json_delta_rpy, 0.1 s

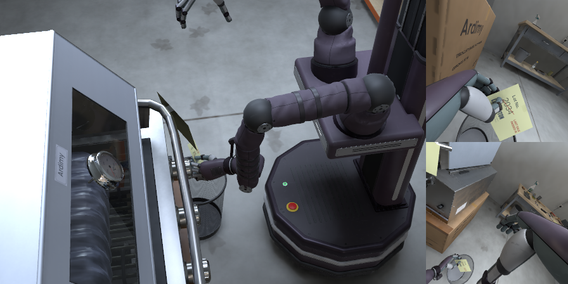R 533 -16 1124, 0 0 -100, 100 0 0, 114, tips 15 -24 137, 21 109 141, 4 109 141, -13 110 136, -28 111 118. L 572 -44 504, 29 -84 -46, -93 -37 8, 0, tips 19 -53 131, 21 -62 140, 3 -61 139, -13 -81 136, -27 -83 121. Camera 725 1385 2099, -10 -68 -73, -99 16 -1

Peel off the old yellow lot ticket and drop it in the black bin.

{"left": {"position": {"x": 0.3, "y": -3.0, "z": -18.4}, "rotation": {"roll": 0.1, "pitch": 0.5, "yaw": -0.4}}}
